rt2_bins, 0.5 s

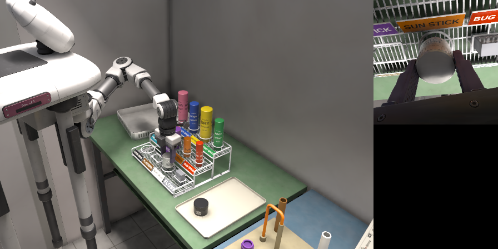R 483 -242 94, 0 0 -100, -12 -99 0, 47. Base. Camera -381 -1081 958, 66 56 -51, 65 -76 1

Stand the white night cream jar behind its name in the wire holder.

0 128 128 123 128 128 128 169 128 128 128
